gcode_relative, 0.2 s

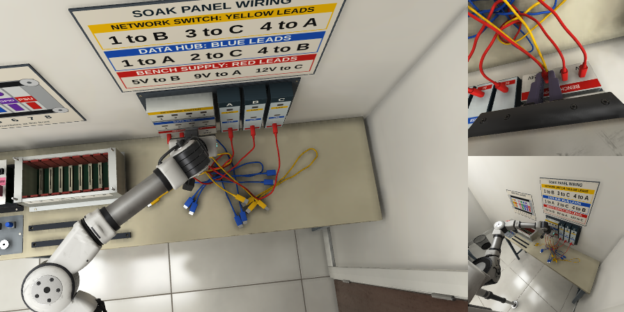R 821 -146 135, 45 -6 -89, 15 99 0, 11. Base. Camera 492 -165 1189, 24 -6 -97, -25 -97 0

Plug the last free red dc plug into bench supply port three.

G91 G1 X5.9 Y-0.8 Z-0.1 A-0.3 B-1.0 C0.0 S0.0
M100 (base) -0.3 0.1 0.0
